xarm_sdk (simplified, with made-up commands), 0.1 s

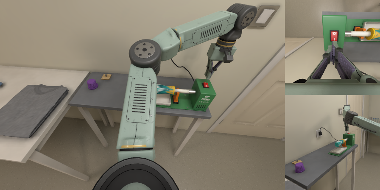R 651 -408 184, 0 -1 -100, 24 97 -1, 0. Base. Head -8 46. Camera 236 -12 523, 69 -9 -72, -14 -99 0
arm.set_servo_cartesian([651.2, -407.6, 184.0, -179.5, 0.3, 166.0])
arm.set_gripper_position(0)
base.move(0.0, 0.0, 0.0)
head.move(-7.9, 46.2)

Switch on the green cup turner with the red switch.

arm.set_servo_cartesian([650.0, -409.4, 165.0, -180.0, 0.2, 165.5])
base.move(-0.1, 0.1, 0.0)
